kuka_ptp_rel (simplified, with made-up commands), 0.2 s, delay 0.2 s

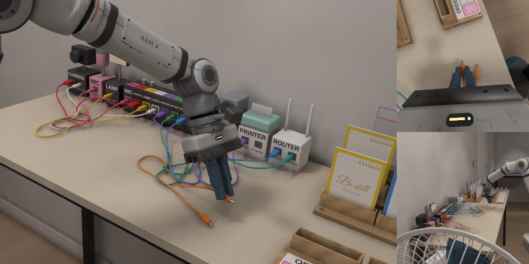R joints 45 18 102 -33 57 95, 359 -440 55, -24 -40 -89, -84 54 -1, 10. Torso joints 271. Camera -368 -555 508, 89 21 -41, 27 -96 8

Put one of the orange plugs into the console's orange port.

PTP_REL {A1 -2.86, A2 -3.65, A3 -0.76, A4 2.11, A5 -0.93, A6 -11.65}
GRIP(0.0)
